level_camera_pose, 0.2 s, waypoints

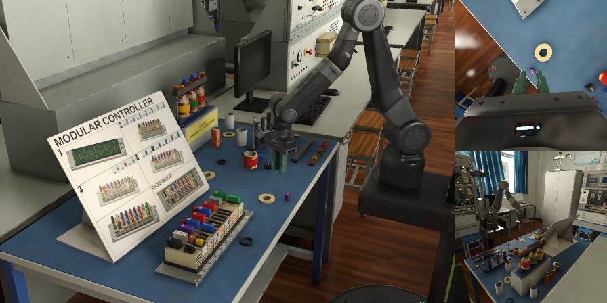R 170 747 1520, -1 100 0, -56 0 83, 21. Base. Camera 886, 0 41 91, 100 1 0
R542687630499600500444500583021 B500500500

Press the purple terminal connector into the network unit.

R551694635499600500425499566024
